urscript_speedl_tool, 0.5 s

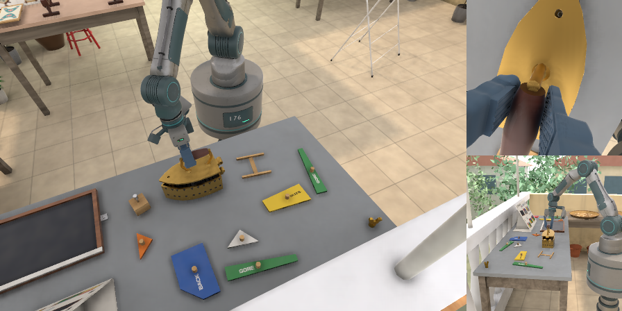R -170 642 565, 12 99 -5, -36 9 93, 24. Base. Camera 793, -3 75 66, 100 4 0

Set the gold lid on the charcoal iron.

speedl(in_tool([0.000, 0.003, 0.018, 0.00, 0.01, 0.00]), a=5)
rq_move(255)
set_base([0.000, 0.000, 0.000])
